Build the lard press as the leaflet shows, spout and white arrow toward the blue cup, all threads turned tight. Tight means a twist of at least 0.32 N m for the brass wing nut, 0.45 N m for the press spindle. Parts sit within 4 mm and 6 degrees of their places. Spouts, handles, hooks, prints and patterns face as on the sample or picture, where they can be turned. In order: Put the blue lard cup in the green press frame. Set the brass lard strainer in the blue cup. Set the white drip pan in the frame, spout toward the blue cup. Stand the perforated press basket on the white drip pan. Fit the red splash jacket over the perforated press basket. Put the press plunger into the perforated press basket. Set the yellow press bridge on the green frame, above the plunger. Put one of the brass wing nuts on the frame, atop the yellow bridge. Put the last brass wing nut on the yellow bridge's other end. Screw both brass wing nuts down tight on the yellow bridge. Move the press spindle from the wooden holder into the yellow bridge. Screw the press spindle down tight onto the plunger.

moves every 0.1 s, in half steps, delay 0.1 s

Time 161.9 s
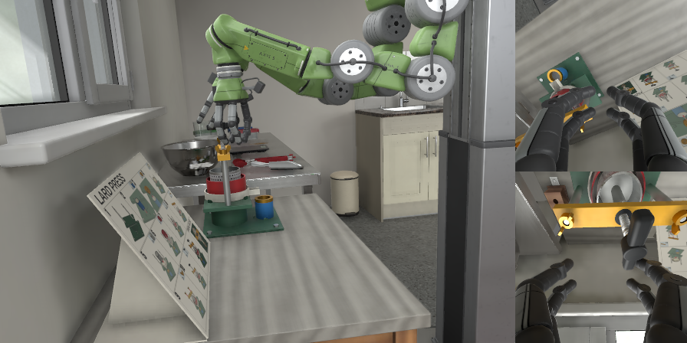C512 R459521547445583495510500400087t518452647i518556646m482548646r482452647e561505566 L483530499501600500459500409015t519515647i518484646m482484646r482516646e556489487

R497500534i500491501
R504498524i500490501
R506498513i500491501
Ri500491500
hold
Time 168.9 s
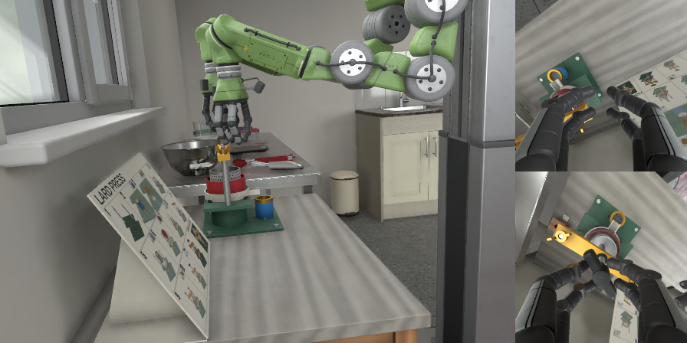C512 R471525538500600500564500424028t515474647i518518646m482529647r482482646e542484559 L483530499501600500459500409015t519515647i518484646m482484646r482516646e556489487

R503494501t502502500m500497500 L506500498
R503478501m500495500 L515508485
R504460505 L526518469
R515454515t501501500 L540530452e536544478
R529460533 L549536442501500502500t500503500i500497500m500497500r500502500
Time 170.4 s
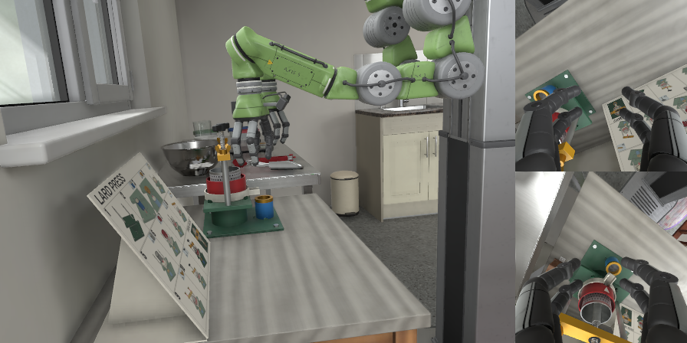C512 R510542562499600500564500423058t519463647i518537646m482537647r482462646e580503574 L495540483500600500459500409059t519537647i518462647m482463646r482537646e568502480

R571536524m500501500
R549526518
R528516510
R517508504
R510502502
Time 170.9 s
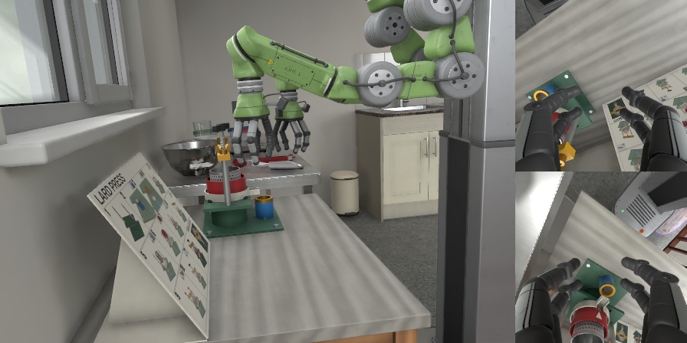C512 R523549567499600500564500423059t519462647i518538646m482538647r482462646e596510577 L495540483500600500459500409059t519537647i518462647m482463646r482538646e568502480

R505500502
R503500501
hold
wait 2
R502500499
R501500497
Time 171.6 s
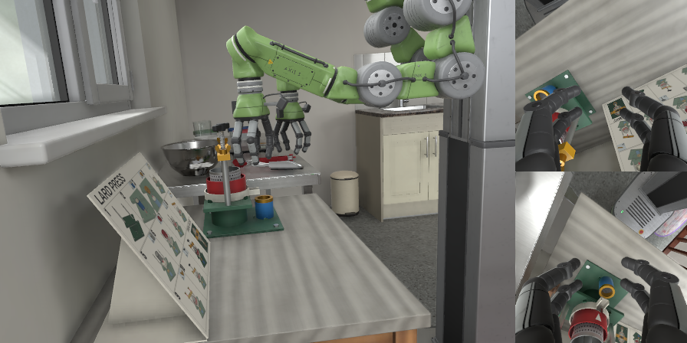C512 R524550567500600500564500423059t519462647i518538646m482538647r482462646e597510577 L495540483500600500459500409059t519537647i518462647m482463646r482538646e568502480

hold
hold
R501500502
hold
hold
hold
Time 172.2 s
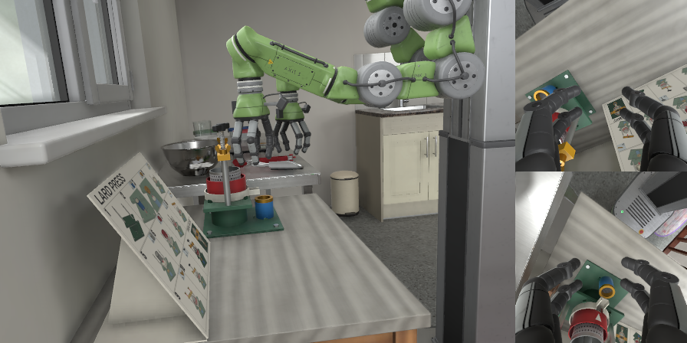C512 R524550567500600500564500423059t519462647i518538646m482538647r482462646e597511577 L495540483500600500459500409059t519537647i518462647m482463646r482538646e568502480

hold
hold
hold
hold
hold
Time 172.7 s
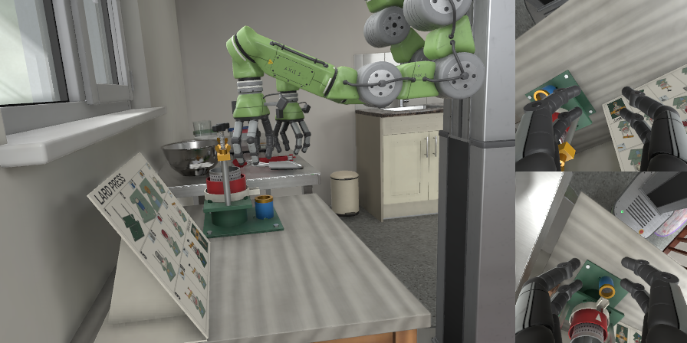C512 R524550567500600500564500423059t519462647i518538646m482538647r482462646e597511577 L495540483500600500459500409059t519537647i518462647m482463646r482538646e568502480

hold
hold
hold
hold
hold
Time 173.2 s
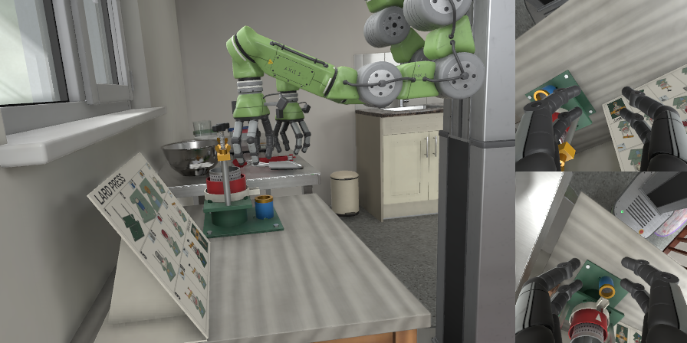C512 R524550567500600500564500423059t519462647i518538646m482538647r482462646e597511577 L495540483500600500459500409059t519537647i518462647m482463646r482538646e568502480

done
